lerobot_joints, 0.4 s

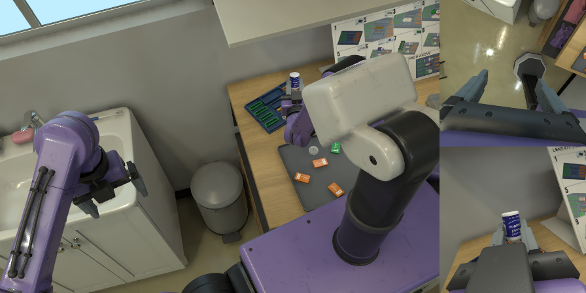R joints 108 -10 5 91 -115 -90 -166, 661 -256 928, 89 -45 -3, -45 -89 0, 31. L joints 159 80 60 120 9 -158 -67, 340 341 1205, 0 0 -100, 0 -100 0, 94. Torso joints 768. Base. Camera -71 197 1827, 56 -12 -82, -39 -91 -14
{"right_j1.pos": 108.3, "right_j2.pos": -9.6, "right_j3.pos": 5.0, "right_j4.pos": 90.6, "right_j5.pos": -114.5, "right_j6.pos": -90.0, "right_j7.pos": -165.7, "right_grip.pos": 33, "left_j1.pos": 158.6, "left_j2.pos": 79.7, "left_j3.pos": 60.1, "left_j4.pos": 119.8, "left_j5.pos": 9.2, "left_j6.pos": -158.3, "left_j7.pos": -66.7, "left_grip.pos": 100, "t1.pos": 768.1, "forward.pos": 0.0, "left.pos": 0.0, "turn_left.pos": 0.0}

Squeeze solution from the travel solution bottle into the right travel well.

{"right_j1.pos": 108.3, "right_j2.pos": -10.9, "right_j3.pos": 6.1, "right_j4.pos": 90.3, "right_j5.pos": -112.6, "right_j6.pos": -90.9, "right_j7.pos": -166.3, "right_grip.pos": 1, "left_j1.pos": 158.7, "left_j2.pos": 79.8, "left_j3.pos": 60.0, "left_j4.pos": 119.8, "left_j5.pos": 9.3, "left_j6.pos": -158.4, "left_j7.pos": -66.6, "left_grip.pos": 100, "t1.pos": 768.2, "forward.pos": 0.0, "left.pos": 0.0, "turn_left.pos": 0.0}
